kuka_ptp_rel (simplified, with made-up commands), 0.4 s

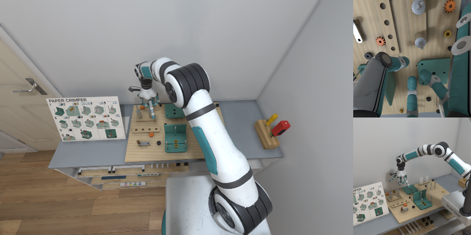R joints -29 49 72 0 58 89, 641 318 204, 0 0 -100, 50 -87 0, 28, tips 0 -22 147, 105 -34 136, 13 18 147, -13 18 147, -113 -36 129. Torso joints 768. Base. Camera 17 186 905, 59 -3 -81, -5 -100 0

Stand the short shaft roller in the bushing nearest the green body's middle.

PTP_REL {A1 -0.40, A2 6.84, A3 -9.19, A4 -0.07, A5 3.03, A6 1.08}
GRIP(27.6)
